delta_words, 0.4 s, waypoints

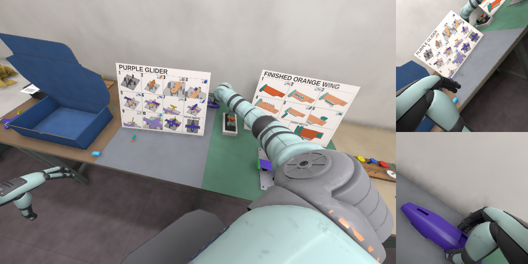R 116 568 688, -25 96 9, 26 -2 97, 40, tips 13 13 104, 18 64 105, 4 67 105. L -354 415 108, 0 100 0, -29 0 -96, 81, tips 13 14 101, 18 -93 102, 3 -94 103. Base. Head -34 46. Camera 1382, 5 78 63, 100 -6 0

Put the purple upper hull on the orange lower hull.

R right 14 down 1 near 4 tipaway 0 close 15t500508499i500495500m500498500 L right 0t500501500i500499500m500500500 B500500500
